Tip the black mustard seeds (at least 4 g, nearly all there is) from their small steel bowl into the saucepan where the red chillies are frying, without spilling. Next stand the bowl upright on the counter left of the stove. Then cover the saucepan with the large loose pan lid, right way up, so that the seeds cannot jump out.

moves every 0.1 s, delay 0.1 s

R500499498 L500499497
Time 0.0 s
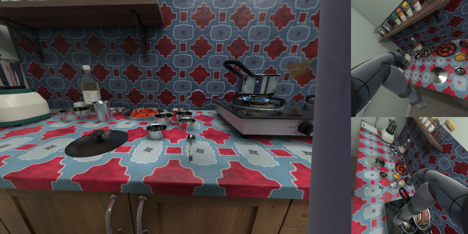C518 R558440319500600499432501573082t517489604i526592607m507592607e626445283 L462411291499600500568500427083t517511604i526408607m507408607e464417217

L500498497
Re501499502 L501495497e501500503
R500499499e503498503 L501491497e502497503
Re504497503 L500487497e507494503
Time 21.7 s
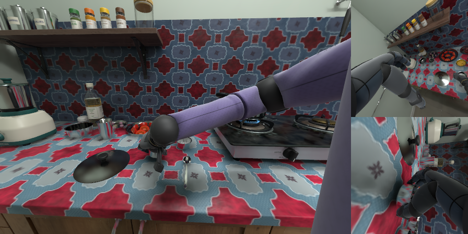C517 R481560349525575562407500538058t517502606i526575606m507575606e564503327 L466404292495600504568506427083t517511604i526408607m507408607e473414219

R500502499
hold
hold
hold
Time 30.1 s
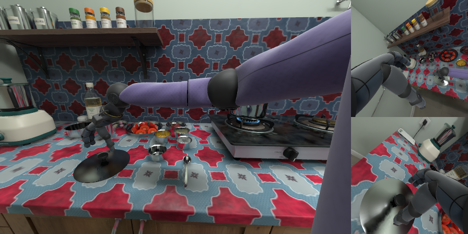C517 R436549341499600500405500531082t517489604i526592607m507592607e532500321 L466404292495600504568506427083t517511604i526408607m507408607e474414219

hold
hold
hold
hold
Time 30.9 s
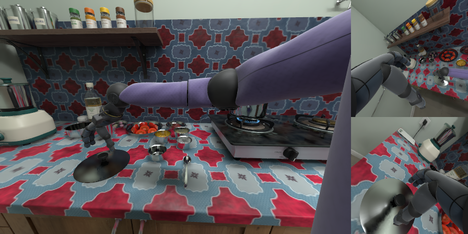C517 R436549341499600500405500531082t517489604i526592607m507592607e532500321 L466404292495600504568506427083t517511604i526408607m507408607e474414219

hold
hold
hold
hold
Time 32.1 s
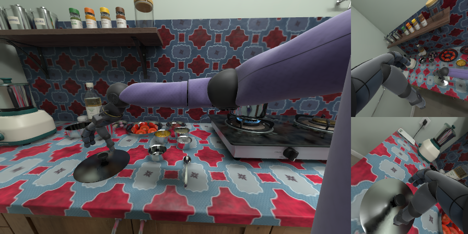C517 R436549341499600500405500531082t517489604i526592607m507592607e532500321 L466404292495600504568506427083t517511604i526408607m507408607e474414219

hold
hold
hold
hold
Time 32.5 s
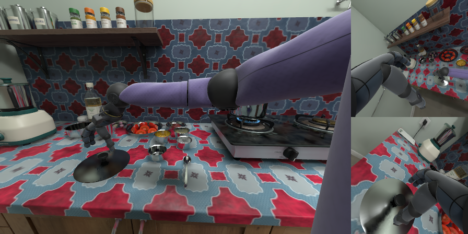C517 R436549341499600500405500531082t517489604i526592607m507592607e532500321 L466404292495600504568506427083t517511604i526408607m507408607e474414219

hold
hold
hold
hold
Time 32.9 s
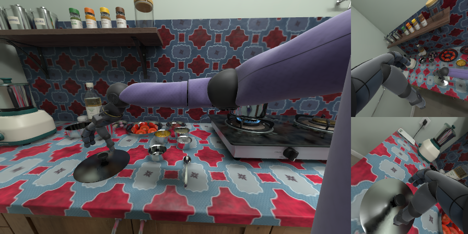C517 R436549341499600500405500531082t517489604i526592607m507592607e532500321 L466404292495600504568506427083t517511604i526408607m507408607e474414219

hold
hold
hold
hold
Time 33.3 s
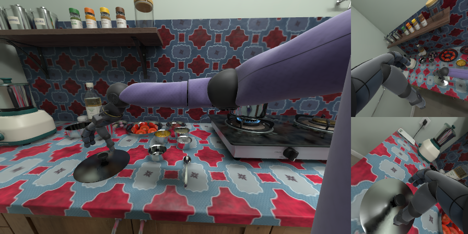C517 R436549341499600500405500531082t517489604i526592607m507592607e532500321 L466404292495600504568506427083t517511604i526408607m507408607e474414219

hold
hold
hold
hold
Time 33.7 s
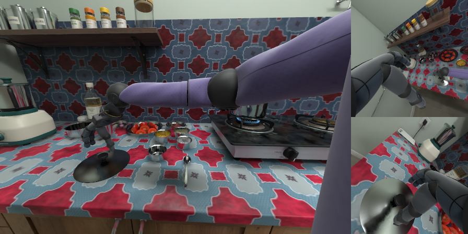C517 R436549341499600500405500531082t517489604i526592607m507592607e532500321 L466404292495600504568506427083t517511604i526408607m507408607e474414219

hold
hold
R501503498t500516502i500490500m500490500
R501508498t500518502i500488500m500488500
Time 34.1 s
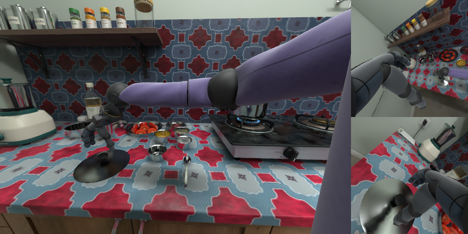C517 R436549341500600500405500531082t517489604i526592607m507592607e532500321 L466404292495600504568506427083t517511604i526408607m507408607e474414219

R501514497i500489500m500489500
R501517497t500505500i500489500m500489500
R501517498t500503500i500495500m500495500
R501514499i500495500m500495500
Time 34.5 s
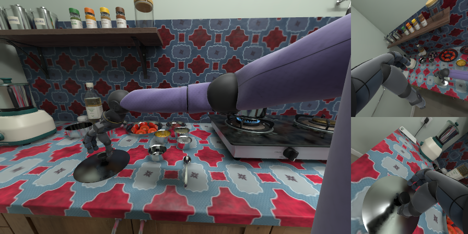C517 R436555340500600500405500531057t517506606i526579607m507579607e532502320 L466404292495600504568506427083t517511604i526408607m507408607e474414219

R501509498t500503500i500499500m500500499
R500504498t500509500i500495500m500498500
R500501498t500503500i500497500
Rt500508499i500492499m500496499
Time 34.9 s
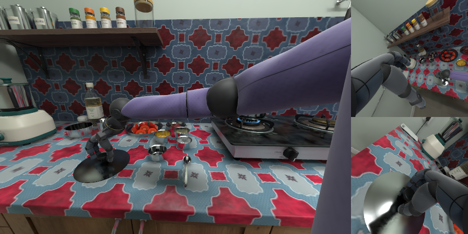C517 R437565338500600500405500531047t517511606i526574607m507574607e533509317 L468408290495600504568506427083t517511604i526408607m507408607e476418217

Rt500496500i500499500m500499500
Ri500501500m500501500
hold
Rt500504500i500495500m500495500
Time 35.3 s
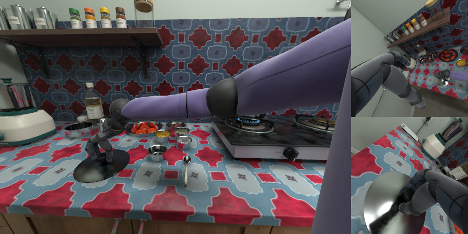C517 R436561340499600500405500531045t517511606i526572606m507572606e531505319 L466404292495600504568506427083t517511604i526408607m507408607e474414219

Rt500505500i500495500m500495500
Ri500495500m500495500
Rt500504500i500495500m500495500
Rt500504500i500495500m500495500
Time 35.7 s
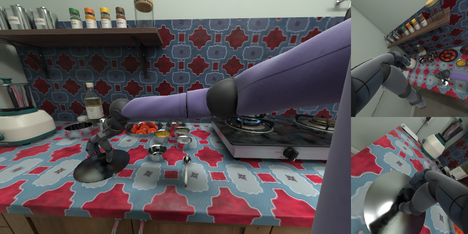C517 R436561340500600500405500531039t517513606i526568607m507568607e531505319 L466404292495600504568506427083t517511604i526408607m507408607e474414219

Rt500504500i500495500m500495500
Rt500504500i500495500m500501500
Rt499504500i500495500m500501500
Rt499505500i500495500m500502500
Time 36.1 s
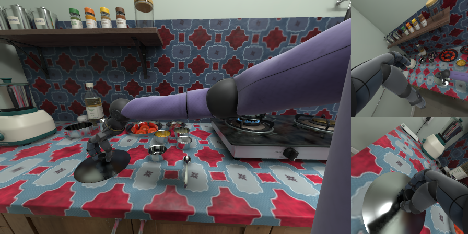C517 R438565338500600500405500531029t517517606i526563607m507563607e533509317 L468408290495600504568506427083t517511604i526408607m507408607e476418217

Rt500500499
Ri500495500
Ri500494500
hold
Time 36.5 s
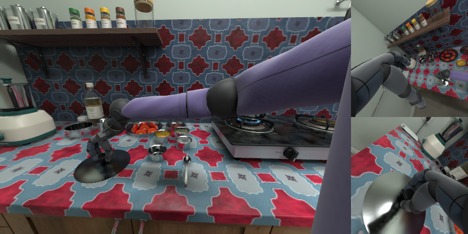C517 R436561340500600500405500531028t517518606i526562607m507562607e531505319 L466404292495600504568506427083t517511604i526408607m507408607e474414219

Ri500499500m500500499
Rt500509499i500493498m500496499
Rt501519496i500487496m500493498
R500497499t502525493i500483494m500491497
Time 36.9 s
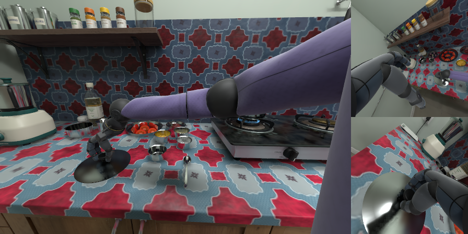C517 R438565338500600500405500531025t517519605i526560606m507560606e533509317 L468408290495600504568506427083t517511604i526408607m507408607e476418217

R500494499t501522493
R501489499t501520493i500484494m500492498
R503482500500501500500
R505475501500502500500m500492498e505488507
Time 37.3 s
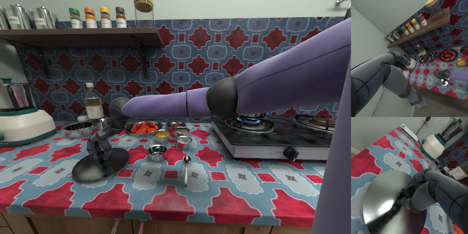C517 R438563338500600500405500531017t519525604i526557606m507557606e533508317 L468408290495600504568506427083t517511604i526408607m507408607e476418217

R510468505500503500500e510484511 Le500501502
R516464509500505500500
R524463514500507500500
R529462518500509500500
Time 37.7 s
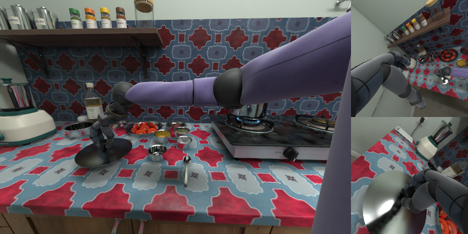C517 R442552341499600500407500536016t519525605i526557606m507557606e538503322 L468409290495600504568506427083t517511604i526408607m507408607e476418217

R532463520500511500500t499520494
R533463521500511499500
R534463522500511499500
R534464522500511500500
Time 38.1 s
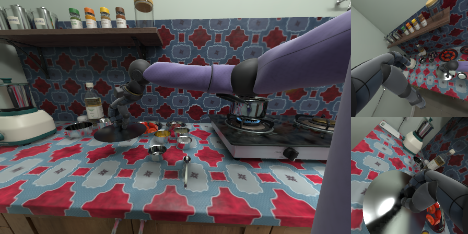C517 R453532352500600500413500550017t519524605i526557606m507557606e549492329 L466404292495600504568506427083t517511604i526408607m507408607e474414219

R534464521500511500500e524482506
R535464521500511500500
R536466521500512500500
R538470520499512500500
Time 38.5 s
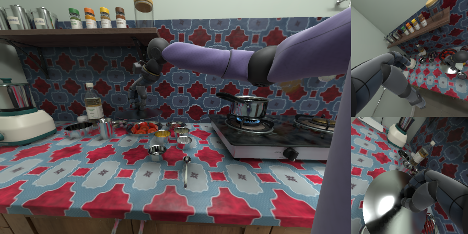C517 R470515364499600500424499565017t518524605i526556606m507556606e563484332 L466404292495600504568506427083t517511604i526408607m507408607e473413218

R541473519500513500500t498521493m500493498
R543476519500514499500
R545479517500514499500
R547482517500514500500
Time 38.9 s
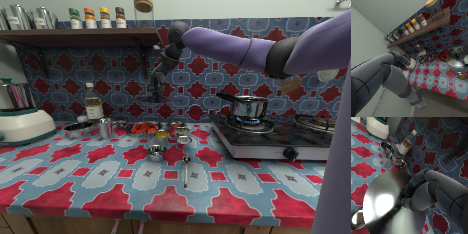C517 R486506372500600500437500577017t518524605i526556606m507557606e572481332 L466404292495600504568506427083t517511604i526408607m507408607e473413218

R548483517500515500500e530490495
R548483517500515500500
R548483516500515500500
R548483516500515500500
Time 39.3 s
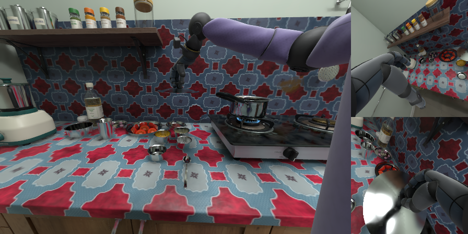C517 R506499380499600500455500589017t518524605i526556606m507557606e585477330 L466404292495600504568506427083t517511604i526408607m507408607e473414219

R548482517500514500500
R548483517500514499500
R548486514500515499500
R547488510500514500500
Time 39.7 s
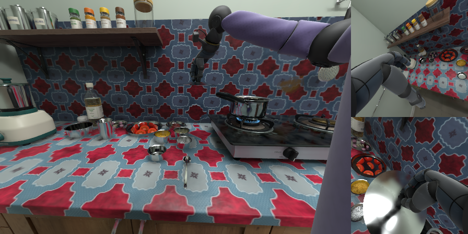C517 R527493388500600500476500597017t518524605i526556606m507557606e594474327 L466404292495600504568506427083t517511604i526408607m507408607e473414219

R546492506500513500500
R545497502500513500500
R544501497500512499500
R544504493500512499500
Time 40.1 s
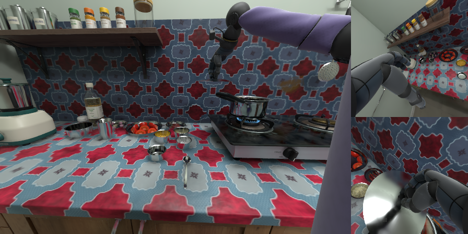C517 R550490392499600499498501600017t518524605i526556606m507557606e606473320 L466404292495600504568506427083t517511604i526408607m507408607e473414219

R543506491500512500500
R542507490500511500500
R542507490500510500500
R540506491500510500500
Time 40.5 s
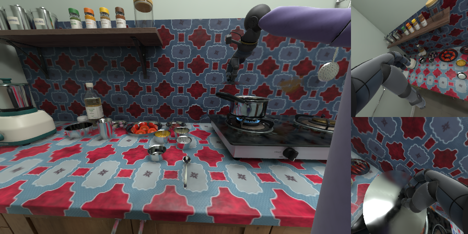C517 R566493389500600500513500599017t518524605i526556606m507557606e615471314 L466404292495600504568506427083t517511604i526408607m507408607e473414219

R534504492500509500500
R527503493500507500500
R518502495500505500500
R511501496500503500500
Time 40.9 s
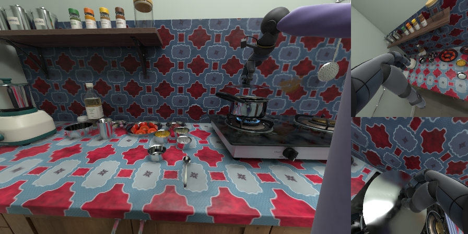C517 R581496387500600500526500597017t518524605i526556606m507557606e623469305 L466404292495600504568506427083t517511604i526408607m507408607e473414219

R505499498
R502498498500501500500
hold
hold
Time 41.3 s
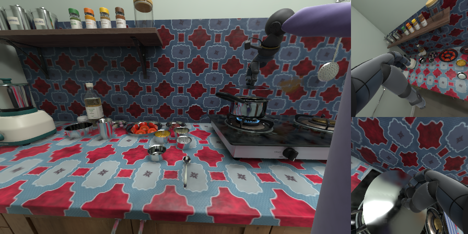C517 R584497386499600500529501596017t518524605i526556606m507557606e624468304 L466404292495600504568506427083t517511604i526408607m507408607e473414219

hold
Rt498521492m500494498
hold
R499497498
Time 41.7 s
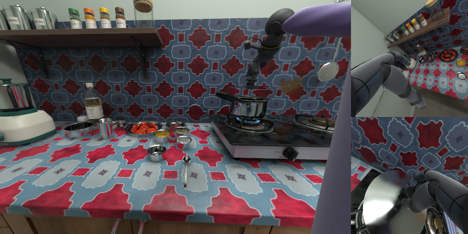C517 R584497386499600500529501596017t517524605i526557606m507557606e624468304 L466404292495600504568506427083t517511604i526408607m507408607e473414219

hold
hold
hold
R500502499
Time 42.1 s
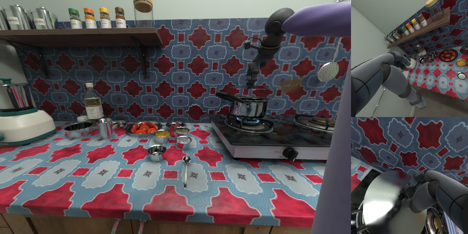C517 R584497386499600500529501596017t517524605i526557606m507557606e624468304 L466404292495600504568506427083t517511604i526408607m507408607e473414219

R500507499500500499500
R500514500499500498500
R499519501
R499519501499500499500
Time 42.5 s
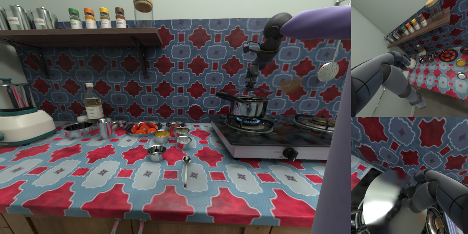C517 R584501386501600499529501596017t517524605i526557606m507557606e624468304 L466404292495600504568506427083t517511604i526408607m507408607e473414219

R500514499
R500508499
R500503498
hold
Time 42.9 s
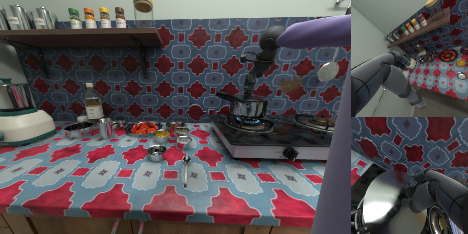C517 R584508387502600498529501596017t517524605i526556606m507556606e624468304 L466404292495600504568506427083t517511604i526408607m507408607e473414219

R500500498
hold
hold
hold
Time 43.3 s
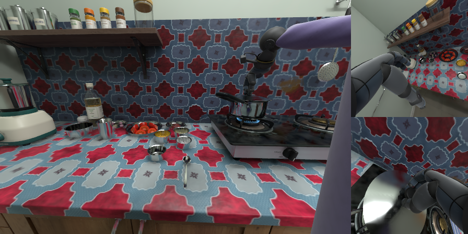C517 R584508387501600499529501596017t517524605i526556606m507556606e624468304 L466404292495600504568506427083t517511604i526408607m507408607e473414219

hold
Rt499515495i500489496m500496499
Rt500504499i500497499m500499500
Rt500499500i500501500m500501500
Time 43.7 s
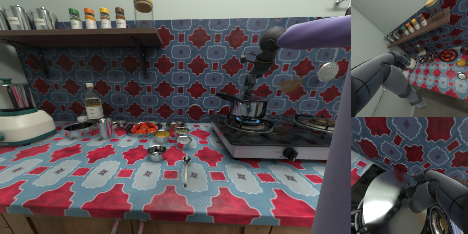C517 R584508387501600499529501596017t517523605i526556606m507556606e624468304 L466404292495600504568506427083t517511604i526408607m507408607e473414219

Rt500497500i500504500m500504500
Rt500495500i500506500m500506500
Rt499483501i500518501m500516501
Rt499481500i500520500m500520500
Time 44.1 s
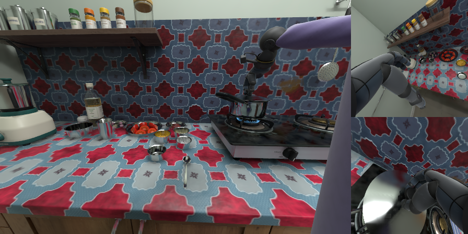C517 R584508387501600498529501596023t517521605i526559605m507559605e624468304 L466404292495600504568506427083t517511604i526408607m507408607e473414219

Rt500483500i500519500m500514501
Rt500495500i500509500m500506500
Rt500502500i500503500m500498500
Ri500501500
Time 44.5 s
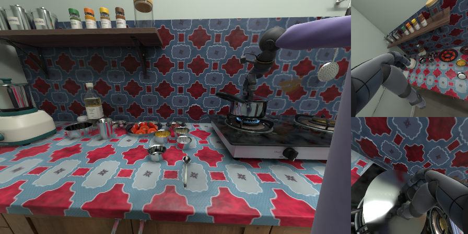C517 R584508387502600498529501596060t517502605i526578606m507578606e624468304 L466404292495600504568506427083t517511604i526408607m507408607e473414219

Ri500500501
Ri500499500
hold
Ri500499500m500497500
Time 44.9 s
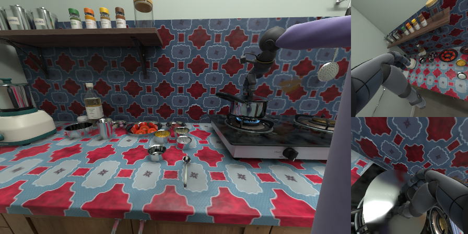C517 R584508387502600498529501596056t516506605i526577606m507577606e624468304 L466404292495600504568506427083t517511604i526408607m507408607e473414219

R500494498i500499501
R500489498i500498501
R500480498
R499473496
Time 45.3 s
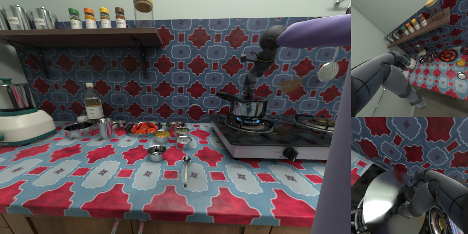C517 R584506387502600498529502596053t516506605i526575606m507575606e624468304 L466404292495600504568506427083t517511604i526408607m507408607e473414219

R498469490
R496469481e502501499
R495470470e506501493
R494473462e508500489
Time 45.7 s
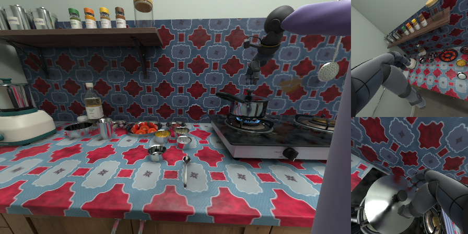C517 R583495383502600498530501596053t516506605i526574607m507574607e624468304 L466404292495600504568506427083t517511604i526408607m507408607e473414219

R495478460
R495482464
R496487474
R497492483
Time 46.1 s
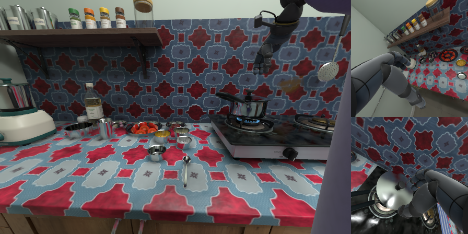C517 R581485368502600499530501596053t516506605i526574607m507574607e628468299 L466404292495600504568506427083t517511604i526408607m507408607e473414219

hold
hold
R500498498
hold
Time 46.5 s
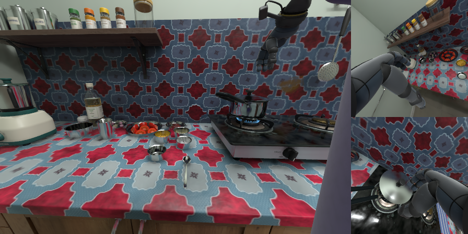C517 R580483364501600498530501596053t516506605i526574607m507574607e629468298 L466404292495600504568506427083t517511604i526408607m507408607e473414219

hold
hold
hold
hold
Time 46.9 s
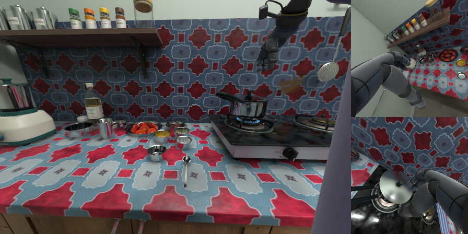C517 R580483364501600498530501596053t516506605i526574607m507574607e629468298 L466404292495600504568506427083t517511604i526408607m507408607e473414219

hold
hold
hold
hold
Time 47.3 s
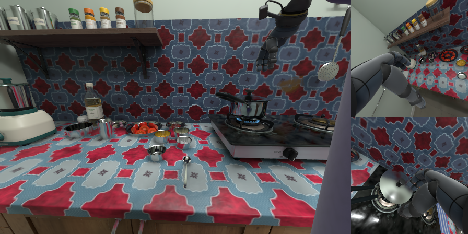C517 R580483364501600498530501596053t516506605i526574607m507574607e629468298 L466404292495600504568506427083t517511604i526408607m507408607e473414219

hold
hold
hold
hold
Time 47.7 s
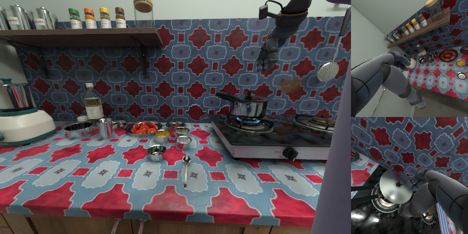C517 R580483364501600498530501596053t516506605i526574607m507574607e629468298 L466404292495600504568506427083t517511604i526408607m507408607e473414219

hold
hold
hold
hold
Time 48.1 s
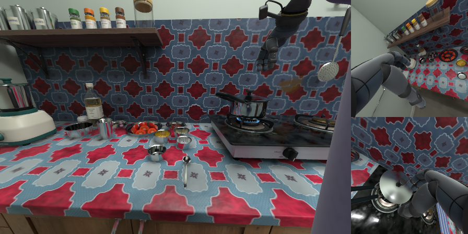C517 R580483364501600498530501596053t516506605i526574607m507574607e629468298 L466404292495600504568506427083t517511604i526408607m507408607e473414219

done
